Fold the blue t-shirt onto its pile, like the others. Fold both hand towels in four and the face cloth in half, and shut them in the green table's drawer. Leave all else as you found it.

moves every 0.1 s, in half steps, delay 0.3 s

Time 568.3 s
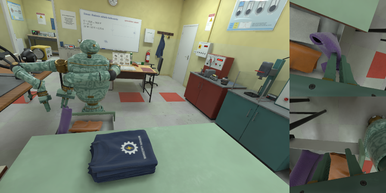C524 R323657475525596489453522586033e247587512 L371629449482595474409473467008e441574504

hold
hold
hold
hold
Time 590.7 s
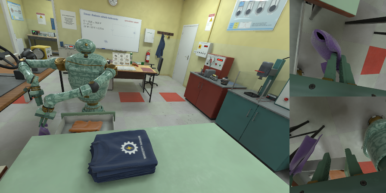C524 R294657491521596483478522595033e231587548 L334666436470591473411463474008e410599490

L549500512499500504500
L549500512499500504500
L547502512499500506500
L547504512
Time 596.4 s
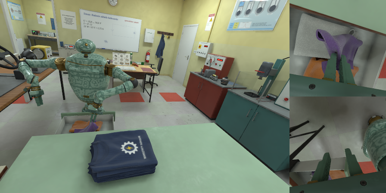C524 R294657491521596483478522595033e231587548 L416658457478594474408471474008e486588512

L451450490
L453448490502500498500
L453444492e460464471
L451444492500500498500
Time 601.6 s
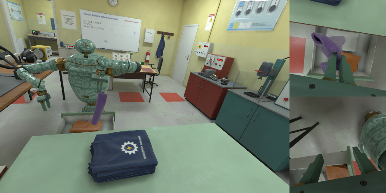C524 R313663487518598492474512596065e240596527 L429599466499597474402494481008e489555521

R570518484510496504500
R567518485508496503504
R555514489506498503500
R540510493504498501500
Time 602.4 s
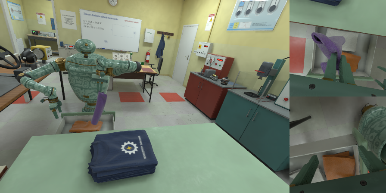C524 R338670481513599504469501595088e263605503 L430599466499597474402493481008e489555521

hold
hold
hold
hold
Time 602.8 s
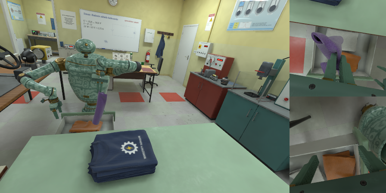C524 R339670480513599504469501595088e264605503 L430599466499597474402493481008e489555521

hold
hold
hold
hold
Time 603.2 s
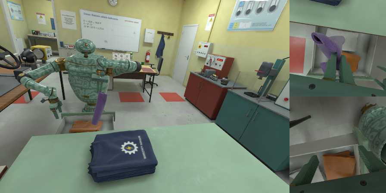C524 R339670480514599504469501595088e264605503 L430599466499597474402493481008e489555522

R496486499498494500495
R490470498496486501483
R485454495492476501500
R481444493489470502489
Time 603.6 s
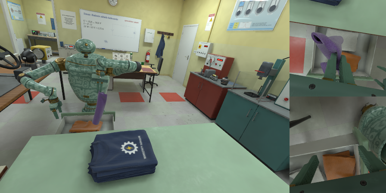C524 R339670480513599504469501595088e264605503 L430599466499597474402493481008e489555521

R481440493489466502500
R481442493490466500489
R479446492490468500500
R479448492489468502496
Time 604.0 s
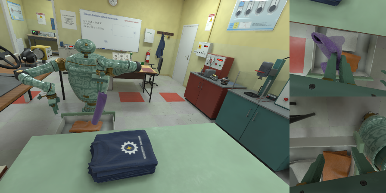C524 R335660479512599500452506588060e261599503 L429599466499597474402493481008e489555521

R481452493489466502500
R483454493491466503500
R481456491493466505500
R481458493493466505500
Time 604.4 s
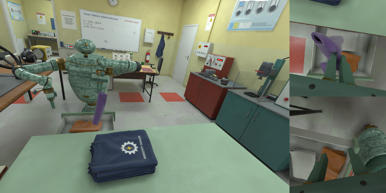C524 R331648477512599495432512572045e257591504 L429599466499597474402493481008e489555521

R481460493493466505500
R483460493495466505500
R483462493495466505500
R483464493493466505500
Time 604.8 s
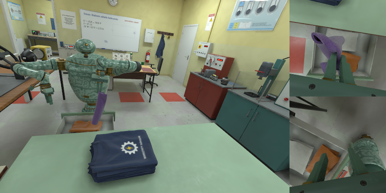C524 R327639476511599493416513552045e254584506 L430599466499597474402493481008e489555521

R483466493493466505500
R483468491493468505500
R483470491493468505500
R483472491495468505500
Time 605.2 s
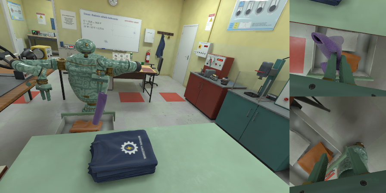C524 R324631474510599491405512529045e253578508 L429599466499597474402493481008e489555521

R487478494495472503500
R491486494495480503500
R496492497498490502500
R498496500
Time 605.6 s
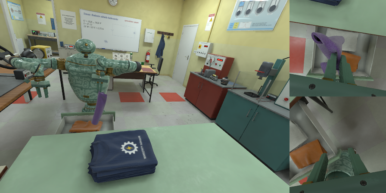C524 R320626472509599489401509505045e251574510 L429599466499597474402493481008e489555521

hold
hold
hold
hold
B500501500
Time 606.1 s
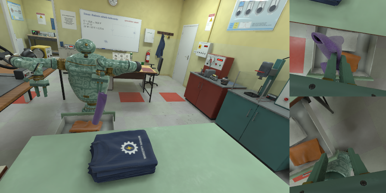C524 R319624471509599488400509498045e250572510 L429599466499597474402493481008e489555521

B499505501
B499511503
B498518505
B497523507
B496529508
B496534510
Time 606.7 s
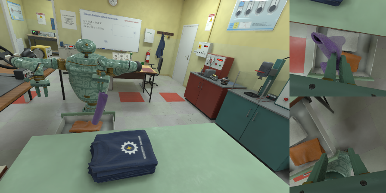C524 R321624471509599488400509498045e253572510 L432599467499597474402494481008e492555522

B495539511
B494544513
B493548514
B493551515
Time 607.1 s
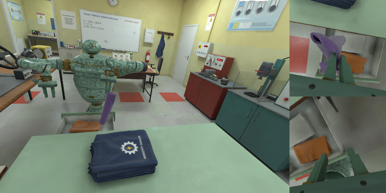C524 R336624472509599488400509496045e266572509 L446599470499597474403494478008e505555527

B493555516
B492558517
B491559517
B491561518
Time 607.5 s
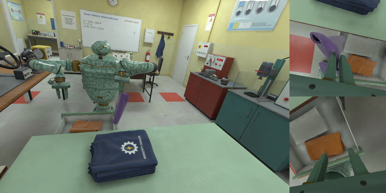C524 R361624474510599489401509492045e289572508 L471599476500597474404494474008e527555535

B492562518
B492562518
B492561518
L500498502 B491560518
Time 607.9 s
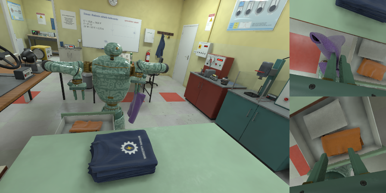C524 R391624477510599489401509487045e319572508 L502599486502597474405493470008e554555548

B491559517
B492556517
B493553516
B494550515
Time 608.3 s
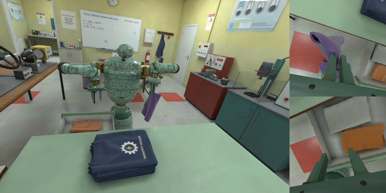C524 R423624483511599490402509481045e349572510 L533599497503597474407493465008e582555561

B494547513
B494542512
B495537511
B496532510
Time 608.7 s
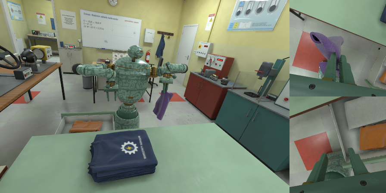C524 R451624489511599490403509477045e375572512 L560599508504597474408493460008e606555575

B497527508
B497521506
B498515504
B499509502
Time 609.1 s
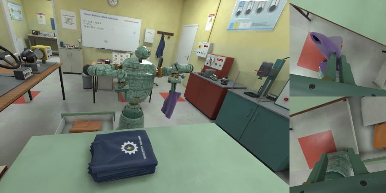C524 R470624494511599490404509474045e394572515 L578599517505597475410493457008e622555585

hold
B501502500
B503503500
B506505500
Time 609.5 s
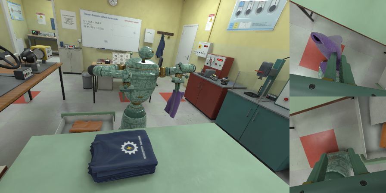C524 R478624496512599491404508472045e401572516 L586599521505597475410493456008e629555590

B508506500
B510508500
B512510500
B514512500
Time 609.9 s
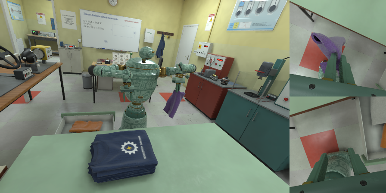C524 R480624496512599491404509472045e403572515 L588599520505597475410493456008e631555589

B516513500
B518515500
B520516500
B521518500
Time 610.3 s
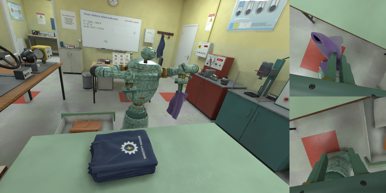C524 R485624492512599491404509472045e408572512 L593599516505597475410493456008e636555585

B522519500
B524520500
B525521500
B525521500
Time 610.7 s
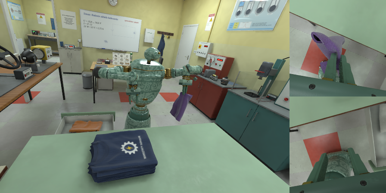C524 R494624486512599491404509472045e417572506 L602599510505597475410494456008e645555579

B526522500
B527523500
B527523500
B527522500
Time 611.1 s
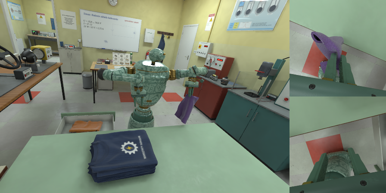C524 R505624478512599491404509472045e428572498 L613599502505597475410493456008e656555572

B527522500
B527523500
B526523500
B526522500
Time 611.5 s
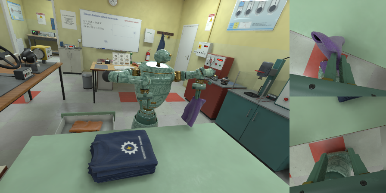C524 R517624470512599491404509472045e441572490 L625599494505597475410493456008e668555563

B525521500
B524520500
B523519500
B521518500
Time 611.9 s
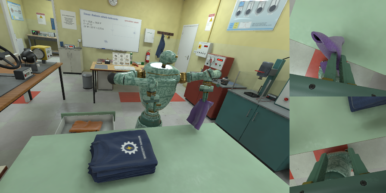C524 R530624462512599491404509472045e453572481 L638599486505597475410493456008e681555555

B520516500
B518515500
B517514500
B515513500
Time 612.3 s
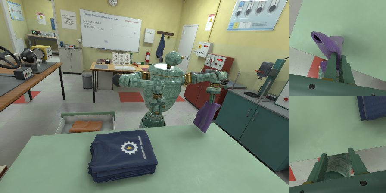C524 R540624454512599491404509472045e463572474 L648599479505597475410493456008e691555548

B513511500
B510509500
B508507500
B507505500
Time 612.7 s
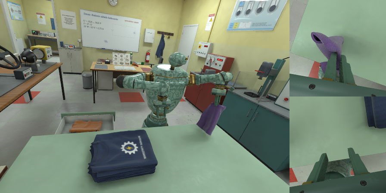C524 R548624449512599491404509472045e471572469 L656599473505597475410493456008e699555542

B505504500
hold
hold
hold
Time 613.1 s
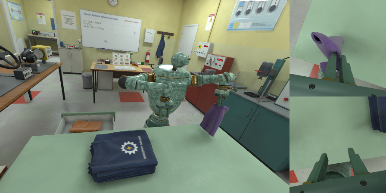C524 R552624446512599491404509472045e475572466 L660599471505597475410493456008e703555540

hold
hold
hold
hold
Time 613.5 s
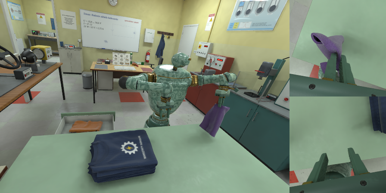C524 R552624446512599491404509472045e476572466 L660599470505597475410493456008e703555539

hold
hold
hold
hold
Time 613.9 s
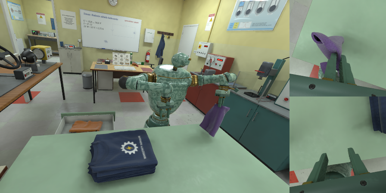C524 R552624446512599491404509472045e476572466 L660599470505597475410493456008e703555539

hold
hold
hold
hold
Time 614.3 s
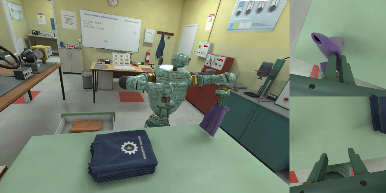C524 R552624446512599491404509472045e476572466 L660599470505597475410493456008e703555539

hold
hold
hold
hold
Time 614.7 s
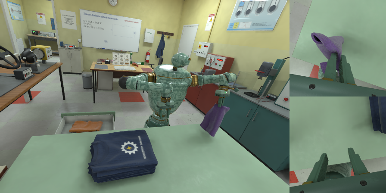C524 R552624446512599491404509472045e476572466 L660599470505597475410493456008e703555539

hold
hold
hold
hold
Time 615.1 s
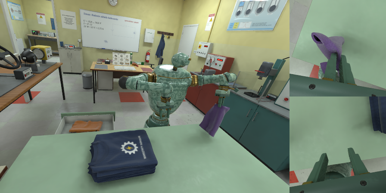C524 R552624446512599491404509472045e476572466 L660599470505597475410493456008e703555539

hold
hold
hold
L475498490
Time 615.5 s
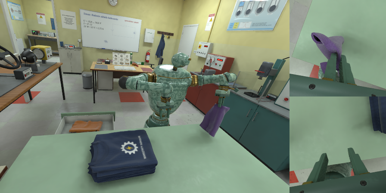C524 R552624446512599491404509472045e476572466 L660599470505597475410493456008e703555539

L449498477500502502500
R498500502 L423500462501504504500
L409500452501504504500
L403500451501504504500
